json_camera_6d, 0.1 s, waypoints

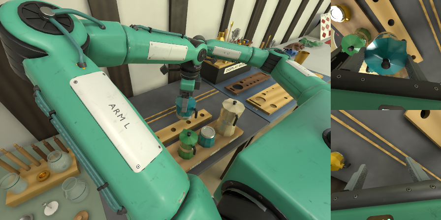R 160 -165 858, 0 74 67, -21 66 -72, 83. L 84 -32 610, -1 75 67, 23 -65 73, 82. Base. Camera 619, 0 -74 -68
{"right": {"position": [0.160, -0.165, 0.858], "rotation": [0.977, 0.145, -0.155, -0.212, 0.656, -0.724], "gripper": 0.083}, "left": {"position": [0.084, -0.032, 0.610], "rotation": [-0.974, -0.159, 0.161, 0.226, -0.647, 0.728], "gripper": 0.082}, "base": [0.000, 0.000, 0.000]}

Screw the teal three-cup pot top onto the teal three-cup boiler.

{"right": {"position": [0.167, -0.194, 0.902], "rotation": [0.999, -0.019, 0.030, 0.035, 0.678, -0.735], "gripper": 0.083}, "left": {"position": [0.161, -0.016, 0.596], "rotation": [-0.977, -0.149, 0.155, 0.215, -0.648, 0.731], "gripper": 0.072}, "base": [0.000, 0.000, 0.000]}
